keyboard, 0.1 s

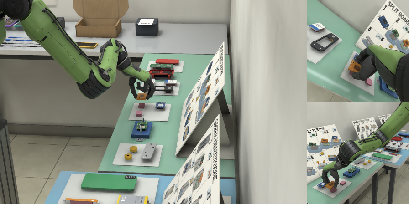R -61 818 1842, 3 100 0, 99 -3 -11, 32, tips 15 23 124, 24 70 125, 6 70 125, -10 42 56. Base. Camera 869, -1 42 91, 100 2 0

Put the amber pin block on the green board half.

> r3 x15
